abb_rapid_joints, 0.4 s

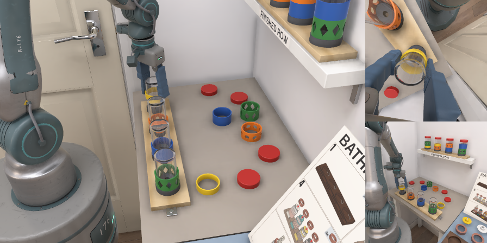R joints -58 7 127 3 46 -4, 225 330 76, -3 1 -100, -87 50 4, 55. Torso joints 32. Camera 509 -570 639, -16 79 -59, 99 16 -5
MoveAbsJ [-58.0,6.6,127.4,2.9,46.3,-4.1], vmax, fine, tool0;
g_MoveTo 54.8;
Set_torso [32.5];

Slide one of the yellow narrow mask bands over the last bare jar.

MoveAbsJ [-58.0,10.0,129.7,3.2,40.3,-4.5], vmax, fine, tool0;
g_MoveTo 49.1;
